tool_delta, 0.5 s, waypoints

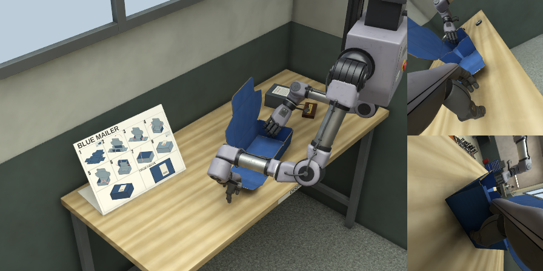R 302 1422 2025, -46 87 15, -38 -4 -92, 4, tips 15 44 122, 22 64 124, 5 63 124, -12 63 121, -32 65 109. L 101 1414 1586, -2 100 -1, -44 -2 -90, 42, tips 15 -18 125, 23 -75 125, 5 -75 125, -13 -76 121, -34 -77 110. Base. Camera 1451, -1 58 82, 100 1 0

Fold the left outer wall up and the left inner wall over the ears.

R506504508501497499496t503520490i499493498m500497499r500499499l500500500 L502488514500500500501t500500500i500500500m500501500r500500500l500500500 B500500500
